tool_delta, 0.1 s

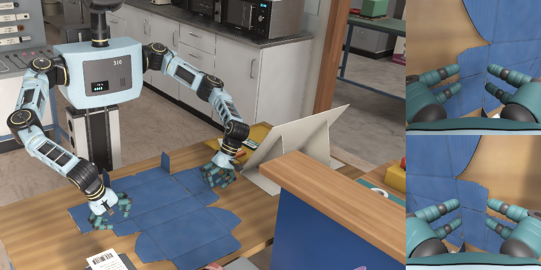R -241 847 1051, 35 91 24, -75 42 -51, 40, tips 19 -28 112, 19 28 113, -19 28 112, -19 -28 113. L 65 847 1256, -35 91 -24, -75 -42 -50, 40, tips 19 28 113, 19 -28 112, -19 -28 112, -19 28 112. Base. Camera 890, 2 45 89, 100 -3 0

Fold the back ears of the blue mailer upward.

R502509525500500500499t500499500i500500500m500501500r500500500 L500489524500500500501t500500501i500500500m500500500r500500500 B500500500
